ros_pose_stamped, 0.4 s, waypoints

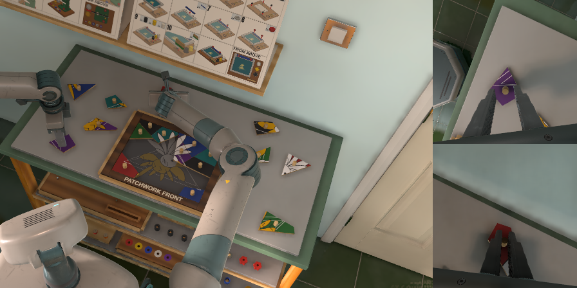R 858 103 53, 68 29 -67, 39 -92 0, 12. L 543 339 56, -1 0 -100, 85 53 0, 36. Base. Camera -192 -312 1451, 54 11 -83, 34 -93 10
right_pose: {position: {x: 0.8580, y: 0.1029, z: 0.0528}, orientation: {x: -0.896, y: -0.180, z: -0.397, w: 0.081}}
right_gripper: {position: 0.0116}
left_pose: {position: {x: 0.5425, y: 0.3394, z: 0.0559}, orientation: {x: -0.486, y: -0.874, z: 0.001, w: 0.003}}
left_gripper: {position: 0.0357}
base: {forward: 0.0000, left: 0.0000, turn_left: 0.000}

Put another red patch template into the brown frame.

right_pose: {position: {x: 0.7910, y: 0.1036, z: 0.0796}, orientation: {x: -0.837, y: -0.367, z: -0.372, w: 0.165}}
right_gripper: {position: 0.0000}
left_pose: {position: {x: 0.5421, y: 0.3392, z: 0.0562}, orientation: {x: -0.486, y: -0.874, z: 0.001, w: 0.002}}
